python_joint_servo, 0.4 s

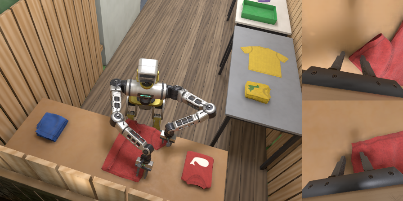R joints 90 -6 -103 51 -111 72 -102, 617 34 801, 49 -11 -87, -23 -97 0, 43. L joints 113 51 -122 125 -86 71 -125, 350 193 797, -1 1 -100, -26 -97 0, 47. Torso joints 277. Base. Camera 1198 32 2322, -63 1 -78, -8 99 7
right.servo_j([1.577, -0.109, -1.794, 0.898, -1.942, 1.250, -1.789])
right.gripper.move(0.043)
left.servo_j([1.970, 0.882, -2.125, 2.188, -1.494, 1.242, -2.183])
left.gripper.move(0.047)
torso.move(0.277)
base.move(0.000, 0.000, 0.000)

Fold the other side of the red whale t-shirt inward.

right.servo_j([1.572, -0.112, -1.796, 0.889, -1.944, 1.245, -1.792])
left.servo_j([1.958, 0.880, -2.130, 2.185, -1.507, 1.234, -2.180])
